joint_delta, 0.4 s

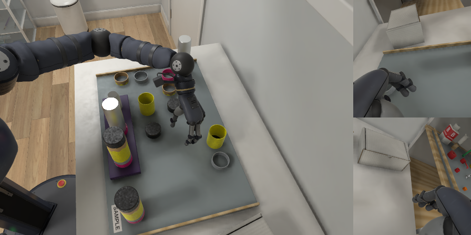R joints 90 57 -68 130 69 -95 68, 465 -197 253, 0 0 -100, 100 0 0, 96, tips 15 -12 123, 21 106 124, 4 106 125, -13 107 122, -28 104 102. L joints 51 60 -46 86 101 -69 -17, 546 301 101, -22 -27 -94, -78 62 1, 68, tips 15 -5 124, 24 -88 126, 6 -88 125, -10 -40 65, -22 -40 59. Torso joints 624. Base. Camera 604 -95 772, -11 56 -83, 98 22 2

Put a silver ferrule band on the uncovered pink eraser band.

L586371452386309552623499t500500500i500500500m500500500r500500500l500500500 B500500500
